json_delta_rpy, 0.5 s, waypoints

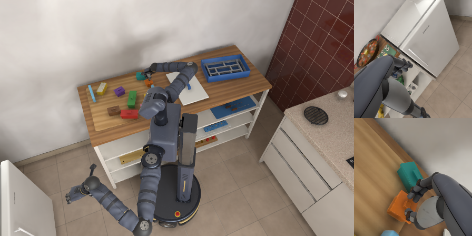R 281 -675 86, 0 0 -100, 66 -75 0, 19, tips 15 32 123, 23 66 124, 7 66 124, -10 43 56, -22 41 51. L 418 414 243, 0 0 -100, -99 -15 0, 96, tips 15 12 123, 21 -106 124, 4 -106 125, -13 -107 122, -28 -104 102. Base. Camera -131 838 1572, 7 -60 -79, -99 -12 1

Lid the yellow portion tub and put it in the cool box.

{"right": {"position": {"x": -13.2, "y": 71.8, "z": 11.2}, "rotation": {"roll": 0.2, "pitch": 0.3, "yaw": 36.4}, "grip": 0.29, "thumb": {"thumb_x": -0.1, "thumb_y": -6.1, "thumb_z": 2.0}, "index": {"index_x": 0.9, "index_y": 2.2, "index_z": 0.9}, "middle": {"middle_x": 0.0, "middle_y": 2.0, "middle_z": 1.1}, "ring": {"ring_x": 0.1, "ring_y": -2.1, "ring_z": 9.2}, "little": {"little_x": 1.4, "little_y": -2.7, "little_z": 6.1}}, "left": {"position": {"x": 0.0, "y": -0.4, "z": -0.3}}}
